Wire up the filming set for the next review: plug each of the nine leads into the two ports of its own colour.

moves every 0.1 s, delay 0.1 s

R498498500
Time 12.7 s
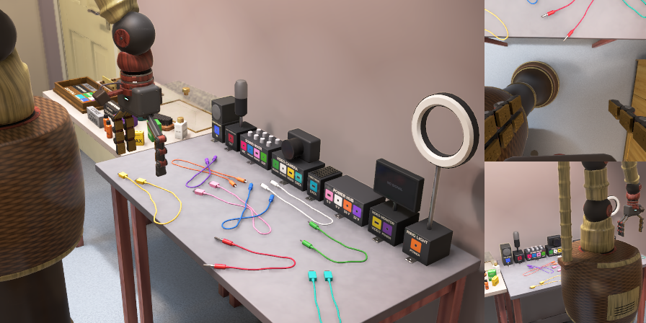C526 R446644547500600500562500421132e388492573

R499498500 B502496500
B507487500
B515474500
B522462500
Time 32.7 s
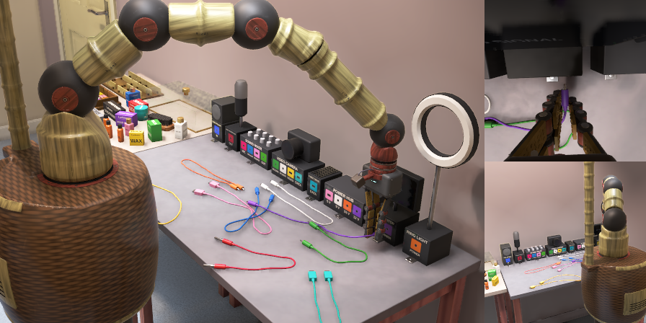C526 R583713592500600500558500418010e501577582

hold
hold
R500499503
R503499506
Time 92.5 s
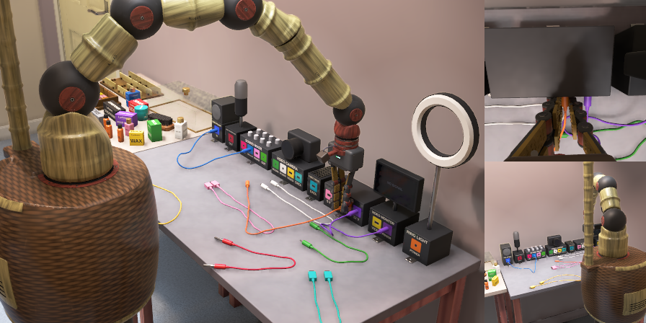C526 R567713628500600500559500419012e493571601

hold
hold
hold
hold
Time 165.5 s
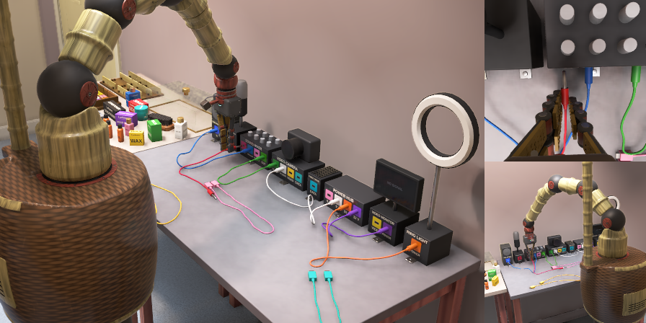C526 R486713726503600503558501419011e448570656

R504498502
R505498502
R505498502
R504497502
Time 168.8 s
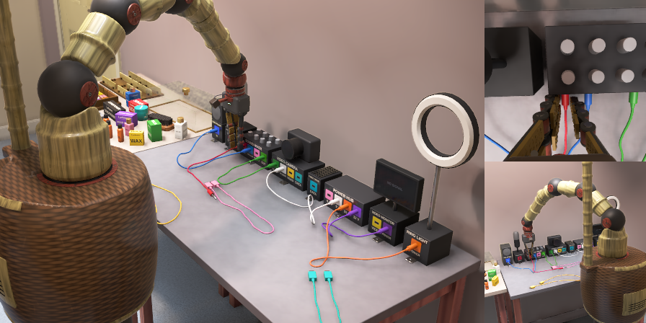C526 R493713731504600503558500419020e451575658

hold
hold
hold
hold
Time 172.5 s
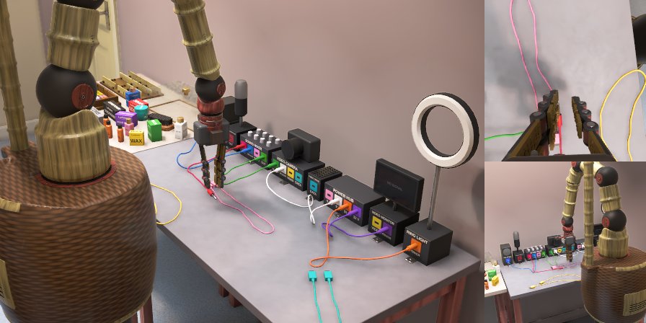C526 R477709648501600496409500459022e451543623

R500530499
R500520499
R499509498
R499504498
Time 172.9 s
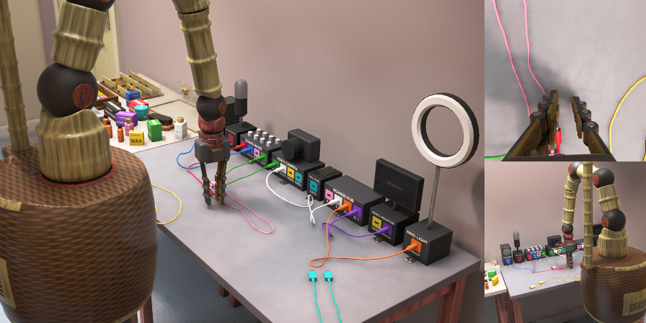C526 R477720648501600496409499459022e454551627

R502501500
R505500501
R508499503
R509498504
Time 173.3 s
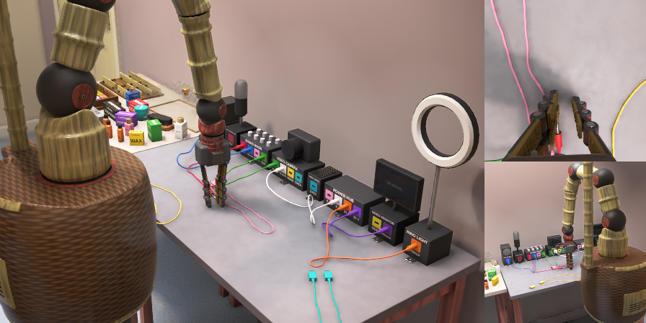C526 R478721649501600496409500459022e455552627

R506498506
R501498508
R495499511
R493498515
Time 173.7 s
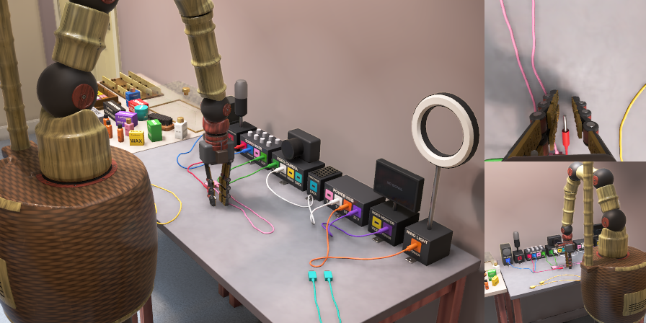C526 R480721652501600496409500459022e455553629

R491498518
R491499519
R490499519
R490499518
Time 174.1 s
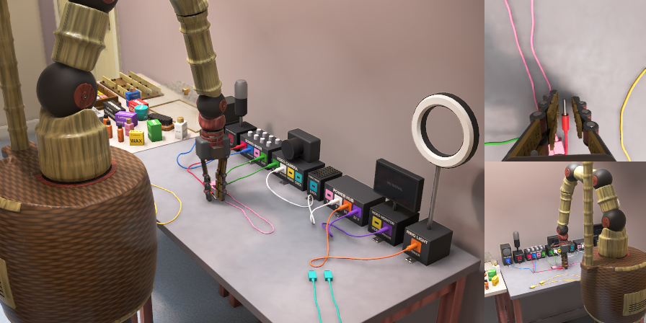C526 R476721659502600496409500459022e451554633

R491499518
R492498516
R494498511
R497498506
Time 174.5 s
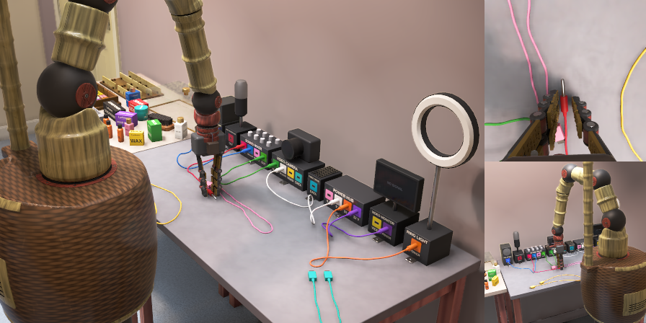C526 R472721667502600496409500459022e448555636

R499498502
hold
hold
hold
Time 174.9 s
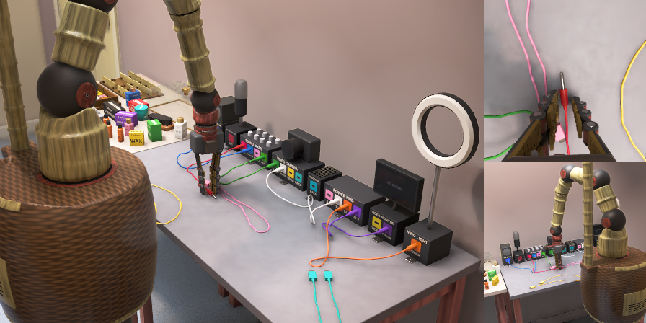C526 R472721668501600496409500459022e448555637

R500499499
R500500500
R500500501
R500500501
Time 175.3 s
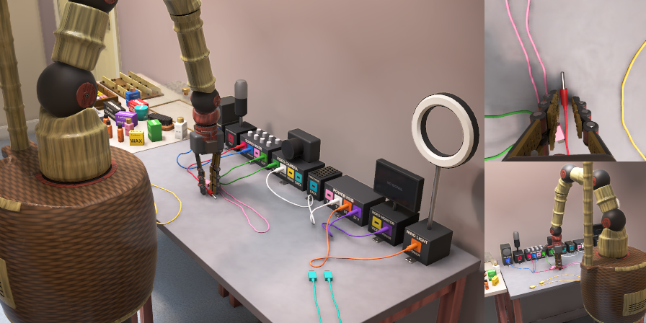C526 R472721668502600496409500459022e448555637

hold
hold
R500500500500500500478
hold
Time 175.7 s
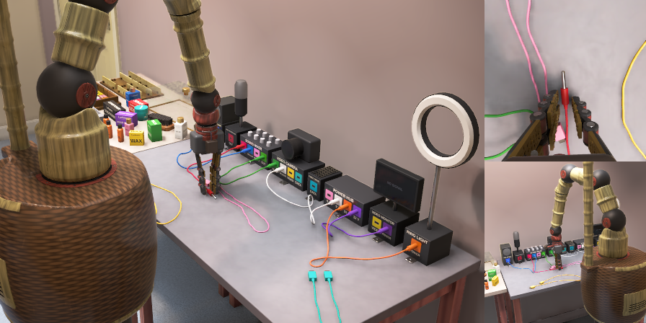C526 R472721668502600496409500459022e448555637

hold
hold
hold
hold
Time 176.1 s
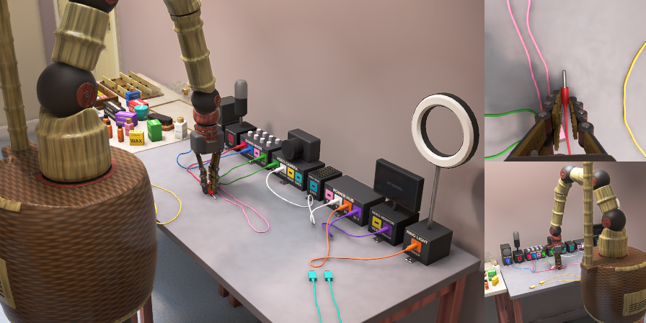C526 R472721669502600496409500459012e448555637

hold
hold
hold
hold
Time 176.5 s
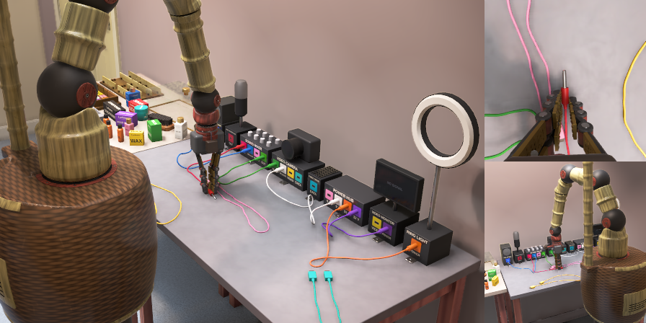C526 R472722669502600496409500459011e448555637

R499493498
R499483498500499500500
R499465503500496500500
R498449509500490500500
R495439519500480500500
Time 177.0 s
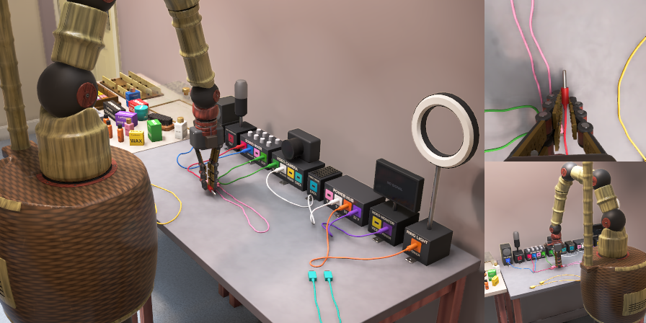C526 R472716669502600496409500457011e446550635

R492438529500471500500
R490450538499464501500
R490466543499459501500
R491484546500457501500
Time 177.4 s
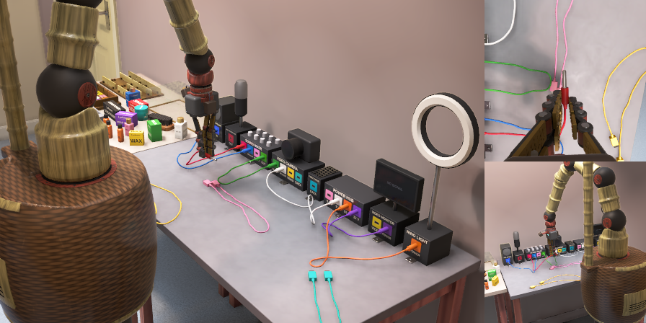C526 R468691682504600497435500424011e436536631

R494494547501457501500
R497499548501458501500
R500501551501458500500
R503505553501457500500
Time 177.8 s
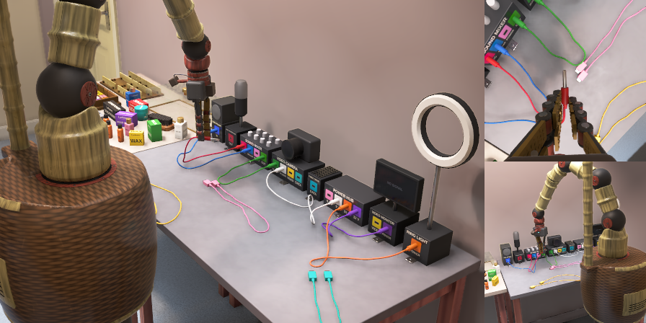C526 R466690701504600499489499401011e434542640

R506509555501458500500
R509511557501462500500
R511513557501467500500
R511518551502477500500
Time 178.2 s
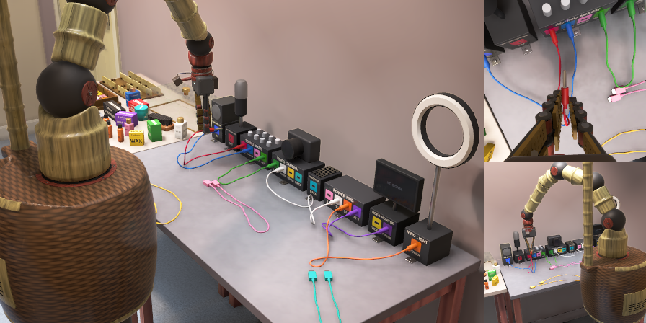C526 R468694724504600501543499410011e436555653

R511525541502486500500
R509532526
R508536514
R506530505
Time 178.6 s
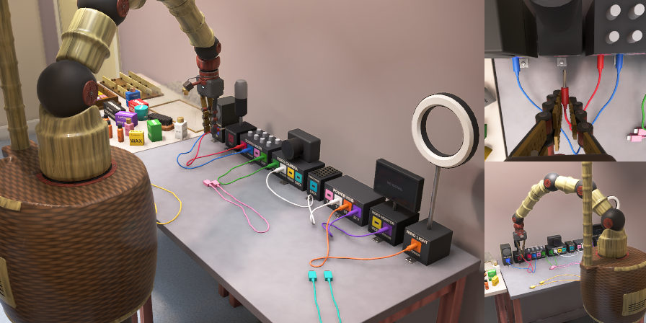C526 R472705740503600502558500419011e439571662

R504520501501500500500
R502508499
R500502498
hold
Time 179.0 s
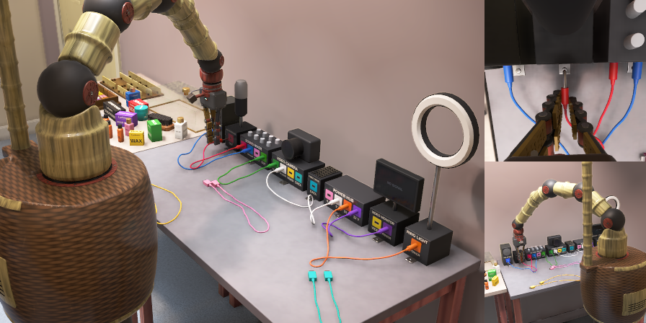C526 R473713741503600503559500419011e441576663

hold
hold
R502498500500500499500
R503498501501500499500
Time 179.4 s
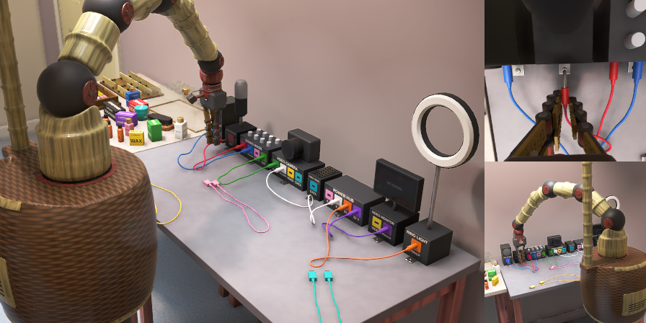C526 R473713741503600503559500419011e441576663

R503498502
R503498501
R504498501
R505498501
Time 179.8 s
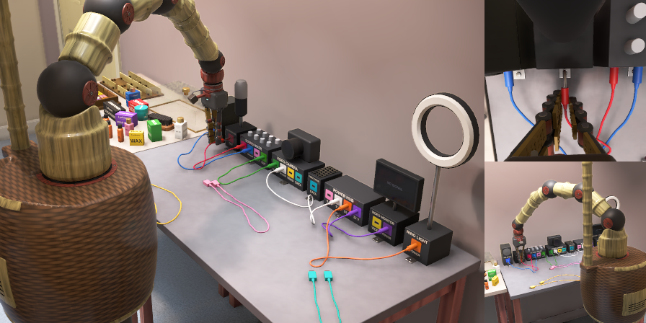C526 R475713742504600503559501419011e441577664

R505498502
R504498502
R504498501
R502498500
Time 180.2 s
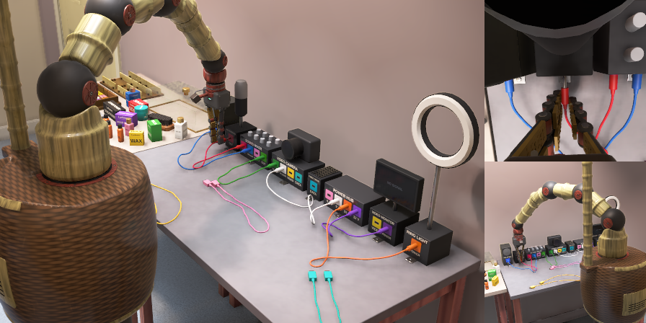C526 R476713744504600503559501419011e442578664

hold
R500498499
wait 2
R503497501
R507497503
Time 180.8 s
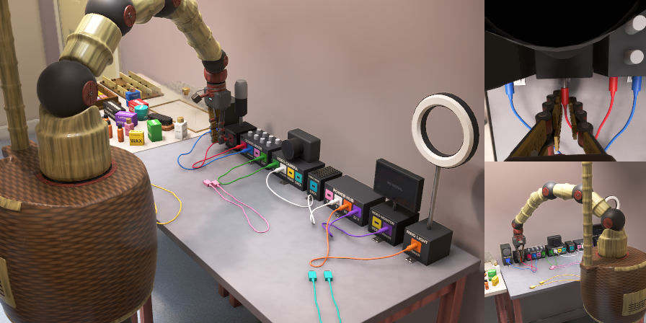C526 R477713744504600503559500419011e442578664

R509496505501500499500
R510496505
R510495506
R512495507502500498500
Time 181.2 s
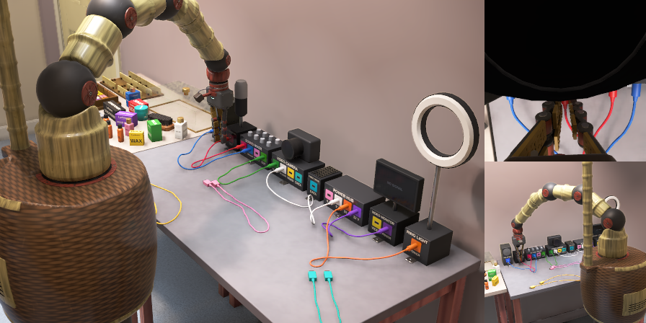C526 R479713745503600503559500419011e444581665

R514495508
R514494508
R514493509502500497500
R515492510504500495500
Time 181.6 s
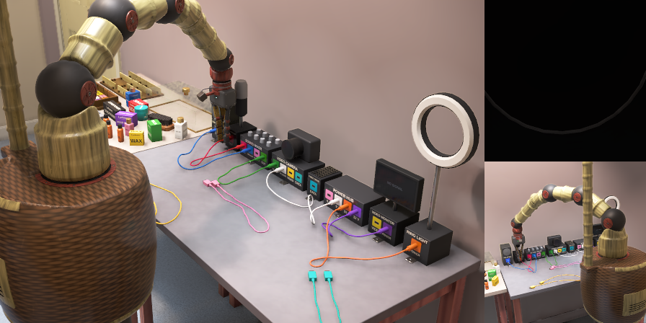C526 R481713747503600502559500419011e445583666

R515492510
R512492508
R509493506503500498500
R504495503502500499500
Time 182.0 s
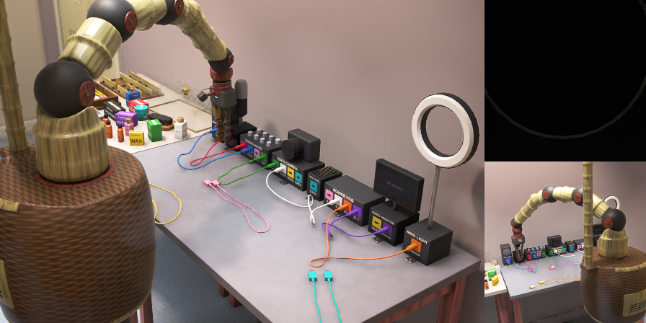C526 R482713747504600503559500419011e445584666

R499497499501500499500
R495498496500501500500
R495498495
hold
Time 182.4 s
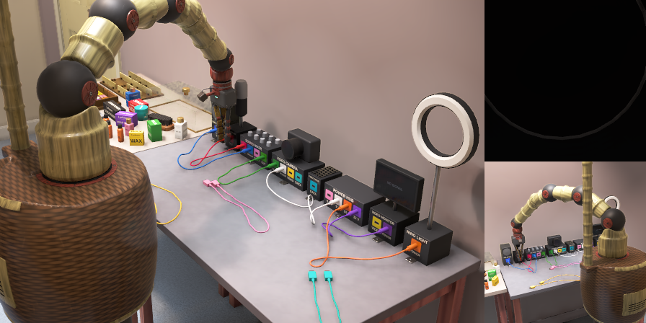C526 R482713747504600503559500419011e444582665

R496498495
hold
hold
R497498496500499501510
R499498497500499501508
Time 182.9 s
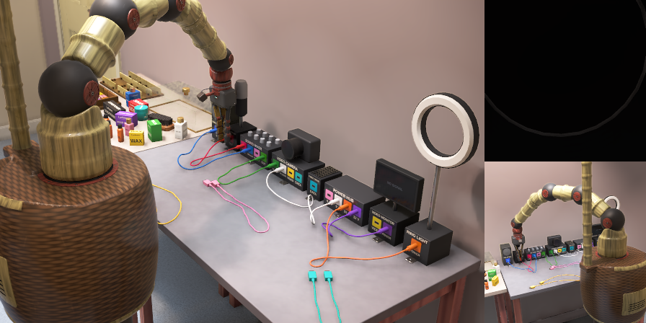C526 R482713747504600504558500419011e444581665

hold
hold
hold
hold
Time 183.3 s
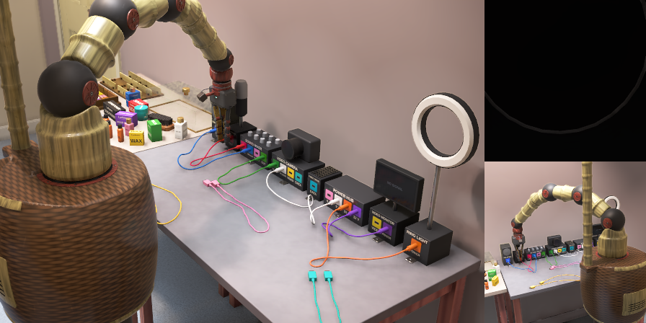C526 R481713747504600504559501419019e444581665

hold
hold
hold
hold
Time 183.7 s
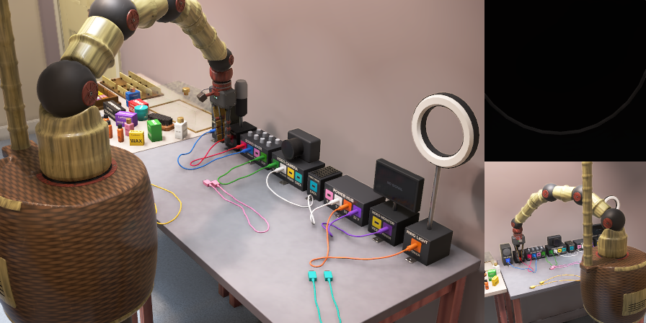C526 R481713747504600503559501419019e444582665

R497491497
R494483495
R489468490500499500500
R485458483500497500531
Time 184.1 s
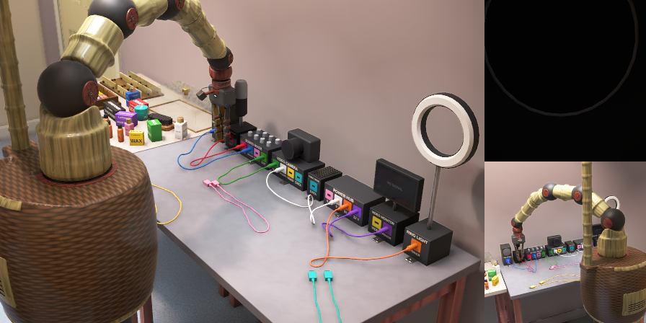C526 R480709746504600504559501419019e443576663

R484454473500490500500
R485460462499481501500
R489474450498470501500
R493485444498462501500
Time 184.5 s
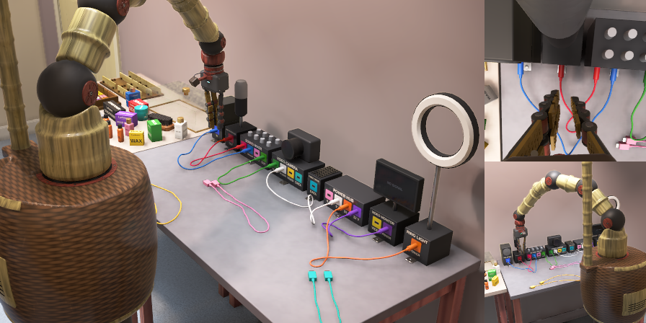C526 R474693735503600504573501431022e439556653

R496495439498458501500
R497497440498457501500
R497499439498457501500
R496499440498457500500
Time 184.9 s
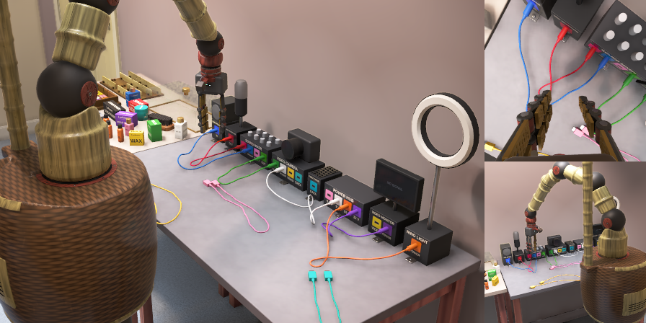C526 R473692711501600504598500482050e440545641

R496503439498457500500
R497509442498459500500
R498521450498465500500
R498530462498473500500
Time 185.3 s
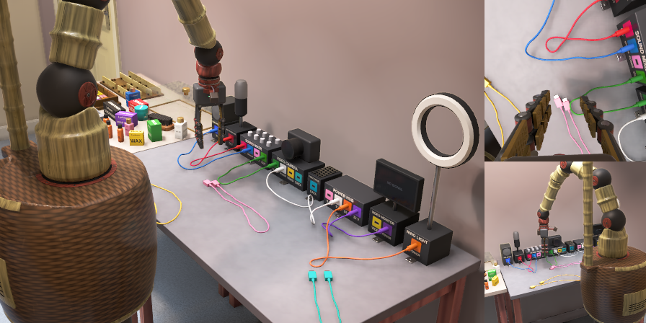C526 R472694688499600502592500538050e441540633

R498529477499483500500
R499520489500492499500
R500508496500497499500
hold
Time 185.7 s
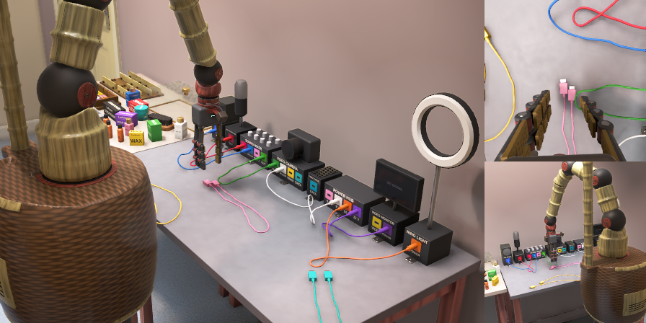C526 R472704680500600501582500557050e443544634

hold
hold
hold
R497500502500500500480
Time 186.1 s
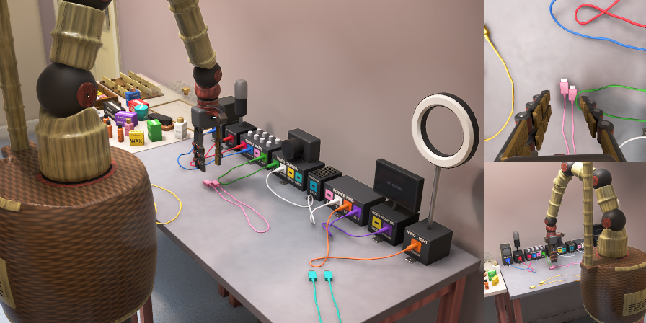C526 R472705680500600501582500557050e444545634

R493503505
R489512509
R488521511
R491528508
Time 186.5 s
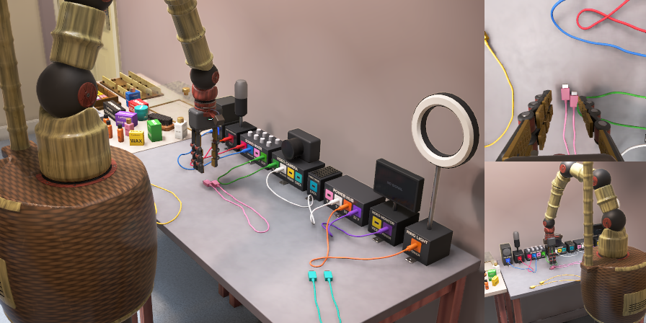C526 R468710683500600500582500557037e443549638

R496529503
R499523499
R499514498
R500506499
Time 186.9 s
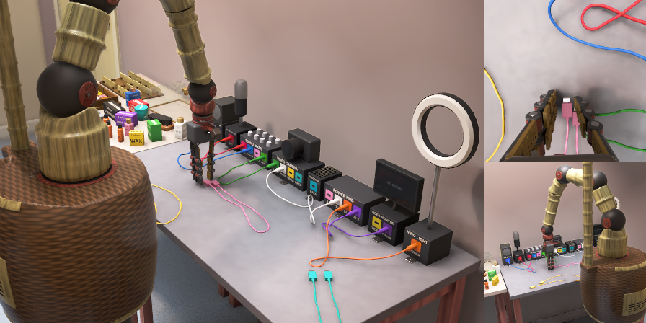C526 R468720685500600500582500557030e444556643

R499502498
R496500497500499500500
R493499495500498500500
R489498492500497500500
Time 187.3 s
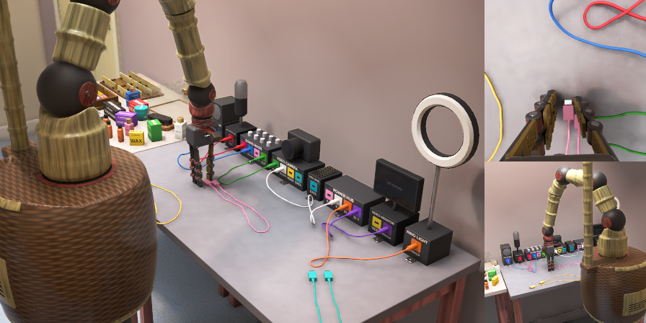C526 R466721684500600500581500558030e444557643

R487498489500496500500
R489498490500496500500
R493499493500497500500
R497498497
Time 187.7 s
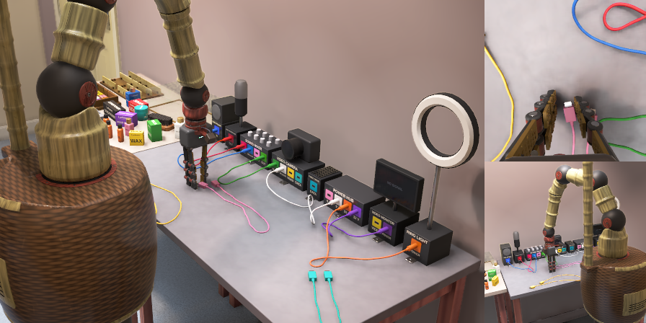C526 R462721681500600500578500562030e442556643

hold
hold
hold
R501498500500494500494
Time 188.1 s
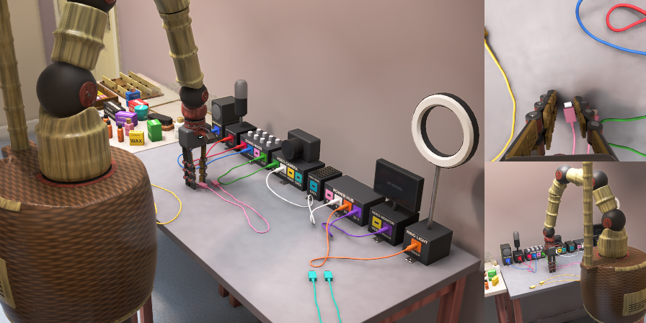C526 R462721680500600500578500563030e442555643

R504498500501490500500
R508499496501491500500
R511499491500495500500
R513499487
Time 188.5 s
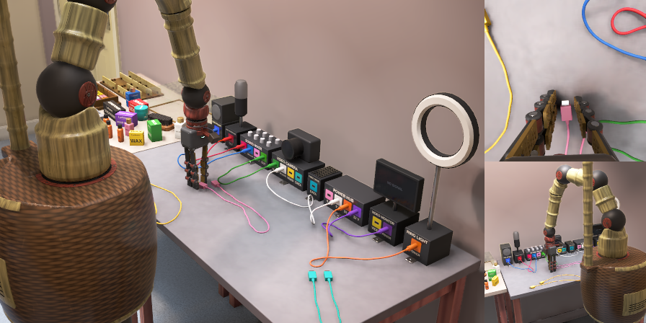C526 R465721679500600501571500571030e444556642

R513499486
R510500489500500500500
R505501493
R502501496
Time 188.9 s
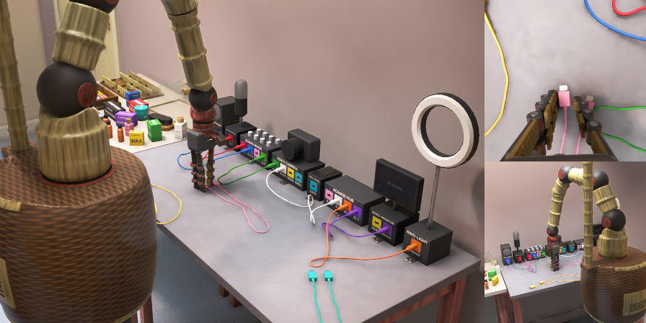C526 R469721676500600501570500571025e446556640

hold
R500501497
R500501497500500500490
R500501497500500500490
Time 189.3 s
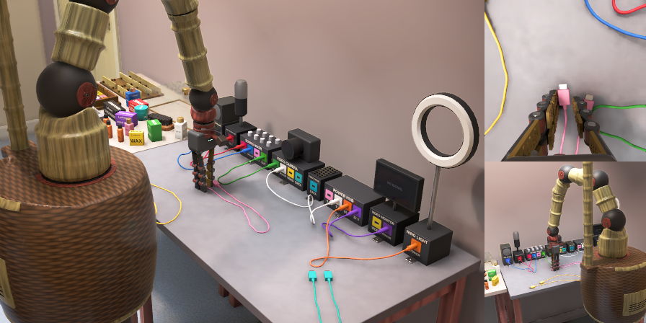C526 R469721676500600501570499571021e447556640

R499501498500500500490
R499501498500500500491
R499500498500500500491
R499500498500500500491
